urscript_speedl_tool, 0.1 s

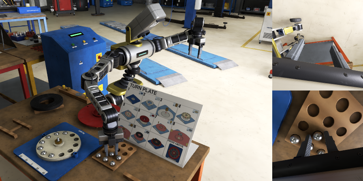R -108 766 857, 0 100 0, 98 0 22, 34. L 389 476 1476, 0 100 0, 54 0 -84, 70. Base. Camera 793, 1 45 89, 100 -1 0

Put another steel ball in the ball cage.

speedl(in_tool([0.000, 0.000, 0.000, 0.00, 0.00, 0.00]), a=5) # right
rq_move(175) # right
speedl(in_tool([0.000, 0.000, 0.000, 0.00, 0.00, 0.00]), a=5) # left
rq_move(92) # left
set_base([0.000, 0.000, 0.00])
